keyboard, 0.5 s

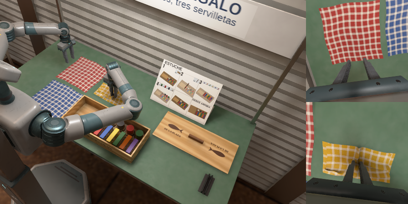R -163 1376 1194, 0 100 0, 87 0 -49, 19. L -509 1302 1457, 0 100 0, -50 0 -87, 50. Base. Camera 1390, 6 77 64, 100 -8 0

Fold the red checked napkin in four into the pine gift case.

R> d1 z17
